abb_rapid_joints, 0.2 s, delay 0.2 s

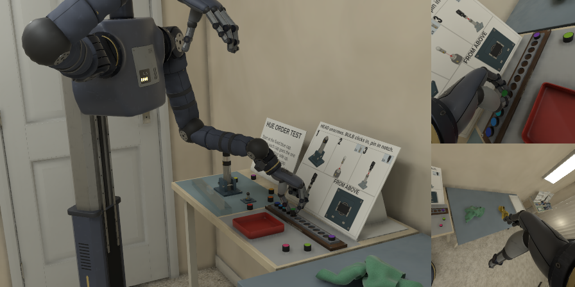R joints 115 67 -72 118 -91 98 -130, 449 -284 604, 0 0 -100, 100 0 0, 96, tips 15 -12 123, 21 106 124, 4 106 125, -13 107 122, -28 104 102. L joints 3 18 -24 94 -7 -58 42, 501 206 43, 3 1 -100, -98 -18 -4, 12, tips 16 -34 123, 23 -61 125, 6 -61 125, -10 -43 56, -22 -42 51. Torso joints 921. Base. Camera 944 -1421 705, -38 89 -25, 92 39 -4
T_ROB_R: MoveAbsJ [114.7,67.2,-72.2,117.9,-91.2,97.9,-130.1], vmax, fine, tool0;
T_ROB_R: g_MoveTo 96.0;
T_ROB_R: Set_thumb [14.9,-12.0,123.1];
T_ROB_R: Set_index [21.1,105.6,124.2];
T_ROB_R: Set_middle [3.9,106.3,125.3];
T_ROB_R: Set_ring [-12.5,106.7,121.6];
T_ROB_R: Set_little [-28.1,104.4,102.2];
T_ROB_L: MoveAbsJ [2.6,17.9,-23.5,94.3,-7.3,-58.3,41.6], vmax, fine, tool0;
T_ROB_L: g_MoveTo 12.1;
T_ROB_L: Set_thumb [15.7,-34.1,123.0];
T_ROB_L: Set_index [23.2,-61.0,124.8];
T_ROB_L: Set_middle [6.4,-61.4,124.7];
T_ROB_L: Set_ring [-10.0,-43.3,55.5];
T_ROB_L: Set_little [-21.8,-42.0,51.0];
Set_torso [921.1];
Set_base [0.0,0.0,0.0];

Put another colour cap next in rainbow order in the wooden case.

T_ROB_L: MoveAbsJ [2.8,17.5,-23.7,92.8,-7.8,-57.0,41.9], vmax, fine, tool0;
T_ROB_L: g_MoveTo 0.1;
T_ROB_L: Set_thumb [17.8,-58.1,112.8];
T_ROB_L: Set_index [21.1,-48.5,120.6];
T_ROB_L: Set_middle [5.7,-48.2,119.0];
T_ROB_L: Set_ring [-10.3,-42.7,55.7];
T_ROB_L: Set_little [-21.2,-41.2,51.7];
Set_base [0.1,0.0,0.0];
